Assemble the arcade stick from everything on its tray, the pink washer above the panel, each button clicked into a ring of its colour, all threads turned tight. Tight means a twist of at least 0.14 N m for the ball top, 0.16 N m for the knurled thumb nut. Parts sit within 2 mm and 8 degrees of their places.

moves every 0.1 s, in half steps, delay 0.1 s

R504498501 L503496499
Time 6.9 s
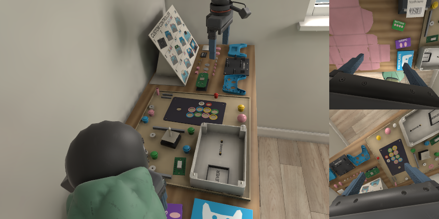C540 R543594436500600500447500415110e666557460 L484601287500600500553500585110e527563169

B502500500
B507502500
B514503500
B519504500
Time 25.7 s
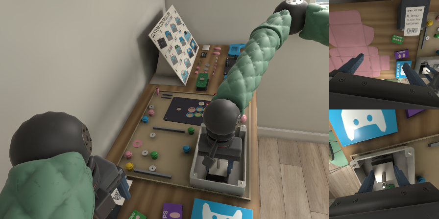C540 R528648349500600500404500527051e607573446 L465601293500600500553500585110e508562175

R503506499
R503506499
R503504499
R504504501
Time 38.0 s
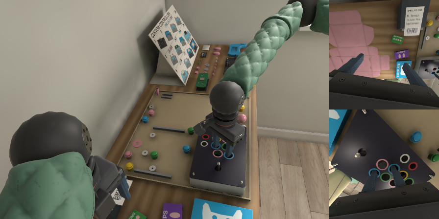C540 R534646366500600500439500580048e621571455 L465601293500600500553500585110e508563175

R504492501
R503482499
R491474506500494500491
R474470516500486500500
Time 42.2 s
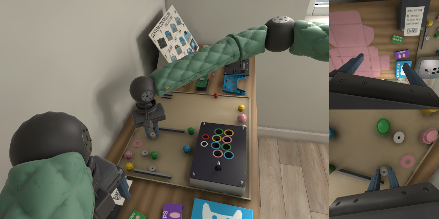C540 R475655397500600500405500469020e596583436 L465601293500600500553500585110e509562175

R546460500500462500500
R560456500500448500500
R569460498500440500500e533484530
R573462499500436500500e541482533
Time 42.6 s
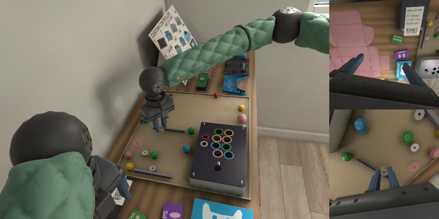C540 R486647397499600500419500441020e603578442 L465601293500600500553500585110e509562175

R576466499498432499500
R578472500499432497500
R578472500501432498500
R580478499500430500500
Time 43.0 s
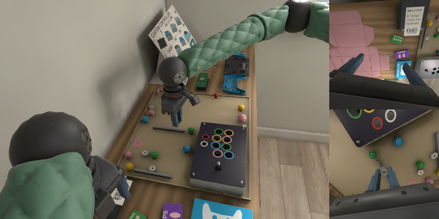C540 R502641397500600500459500409020e615574451 L465601293500600500552500585110e509563175

R580482499498430499500
R575488500499434497500
R566494499501442498500e535498519
R546502500500460500500
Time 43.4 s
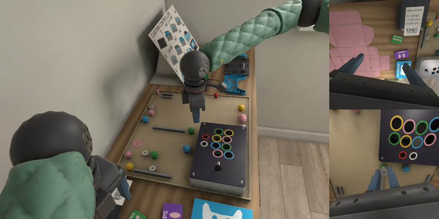C540 R518638397500600500509500400020e627573459 L465601293500600500553500585110e509563175

R529508500500476500500
R516510501500488500500
R507506500
R503502499500498500500
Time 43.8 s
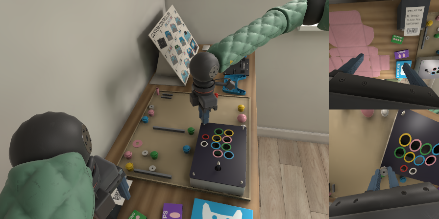C540 R524640397500600500526500403020e632573462 L465601293500600500553500585110e509563175

R503500499
hold
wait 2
R503500499
R503502499
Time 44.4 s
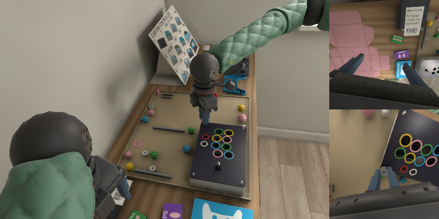C540 R524641397500600500526500404020e632574462 L465601293500600500553500585110e509563175

R503502499
R503502499
R503504499
R503506502
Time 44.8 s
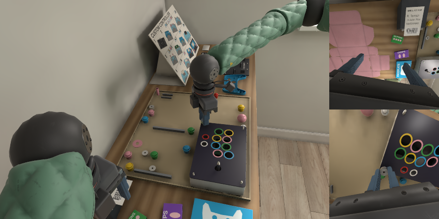C540 R524642396500600500526500404020e632574462 L465601293500600500553500585110e509563175

R503506502
R503504499
R503504499
hold
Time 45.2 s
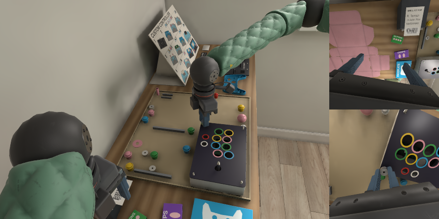C540 R524643396500600500526500404020e632575462 L465601293500600500553500585110e509563175

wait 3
R503500499
hold
hold
R503502499500522500500
R502502501500546500500
R502500501500574500500
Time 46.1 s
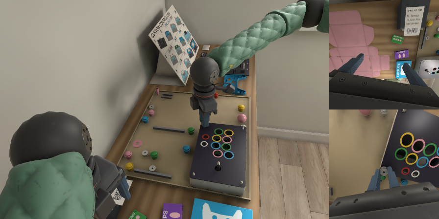C540 R524644397500600500520500402020e632575462 L465601293500600500553500585110e509563175

R502500501499596502500e489506495
R502500501499606502500
R503502499500610500500
R503500499500606500500e489504495
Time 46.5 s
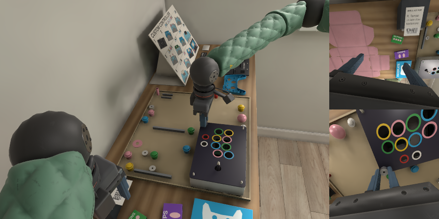C540 R524644397500600500455500411020e632575462 L465601293500600500553500585110e508562175

R503500499499606502500
R503500499499608502500
R503500499499608502500e492504494
R503500499500608500500 Le493508514
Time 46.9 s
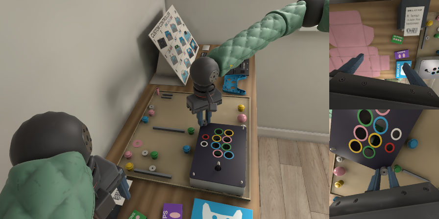C540 R524644397500600500404500471020e632575462 L465601293500600500553500585110e508562175

R503500499500608500500
R503500499499608502500
R503500499499608502500
R503500499500606500500
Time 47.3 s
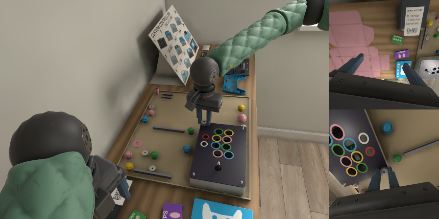C540 R524644397500600500414500551021e632573462 L465601293500600500553500585110e508563175

R503500499500606500500
R503500499500608500500e487506494
R503500499500608500500
R502500501500608500500e487504494
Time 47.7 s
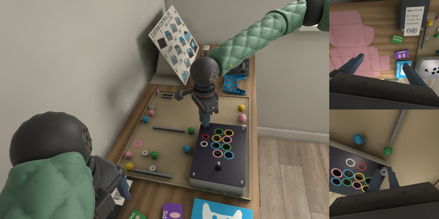C540 R524644397500600500477500597020e632574462 L465601293500600500553500585110e508563175

R502500501500610500500
R502500501500606500500
R502500501500606500500e487504494
R502500501500606500500
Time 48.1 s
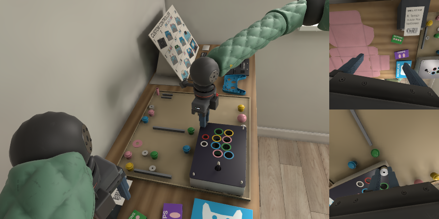C540 R524644396500600500556500583020e632574462 L465601293500600500553500585110e508563175

R502500501500606500500e487502494
R502500501500606500500
R502500501500604500500
R502500501500606500500e487502494
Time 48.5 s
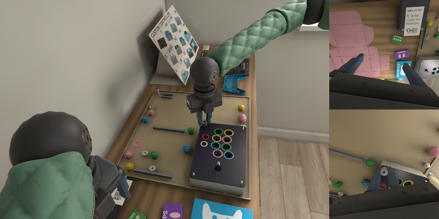C540 R524644396500600500599500516020e632573462 L465601293500600500553500585110e508562175

R502500501500608500500
R502500501500578500500
R502500501500536500500
hold
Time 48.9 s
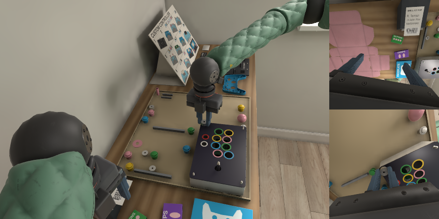C540 R524644396500600500584500446020e632572462 L465601293500600500553500585110e508562175

hold
R503500499500478500510
R503500499500452500500
R503500499500424500500
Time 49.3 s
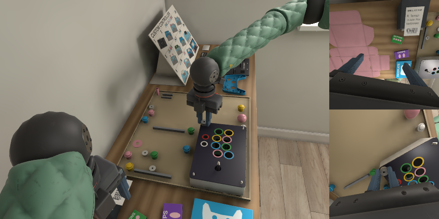C540 R524644396500600500585500448020e632572462 L465601293500600500553500585110e508562175

R502496501500402500500
R502496501500394500500e489506495
R503496499499394502500
R503496499499392502500
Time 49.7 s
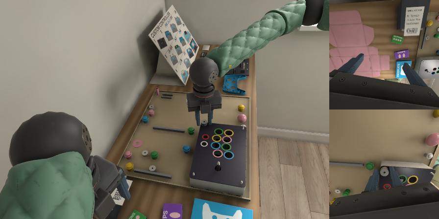C540 R524644396501600500599499513030e632573461 L465601293500600500553500585110e509562175

R503496502502392501500e489508495
R502496501502394501500
R503496499500394500500
R504500501500394500500e492506494
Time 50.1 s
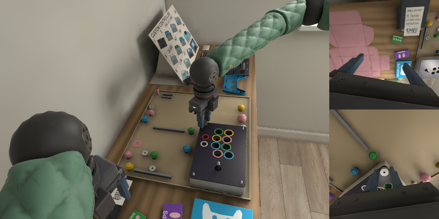C540 R524644396500600500558500581030e632573462 L465601293500600500553500585110e508561175

R502498501499392502500 Le493508514
R502496501500392500500
R503492499500392500500
R506500499500392500500
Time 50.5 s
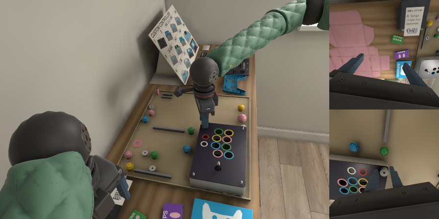C540 R524644397500600500482500598030e632573462 L465601293500600500553500585110e508562175

R502498501500392500500
R502498501500392500500
R503498499500392500500e489508495
R503498499500394500500
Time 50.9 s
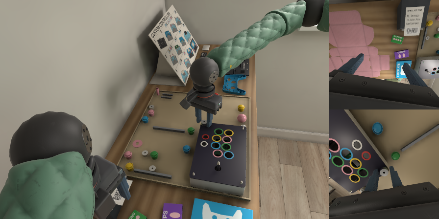C540 R524644396500600500415500553030e632575462 L465601293500600500553500585110e508562175

R502496501500394500500
R503498502500392500500e492506494
R502496501500392500500 Le494502513
R503496499500394500500
